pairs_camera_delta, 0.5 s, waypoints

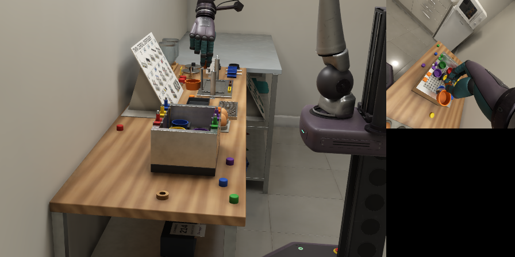R 39 -207 1565, -8 94 34, -5 34 -94, 2, tips 14 38 124, 24 54 125, 6 55 125, -10 43 56, -22 41 51. Base. Camera 593, 3 -94 -33

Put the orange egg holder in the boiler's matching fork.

position x=+36 y=+43 z=-26 rotation rx=+0.9 ry=-25.0 rz=-8.1 grip=-2 thumb thumb_x=+1 thumb_y=+10 thumb_z=-3 index index_x=-1 index_y=-5 index_z=-2 middle middle_x=+0 middle_y=-5 middle_z=-2 ring ring_x=+0 ring_y=+0 ring_z=+0 little little_x=+1 little_y=-1 little_z=+1 | base forward=+0 left=+0 turn_left=+0.0
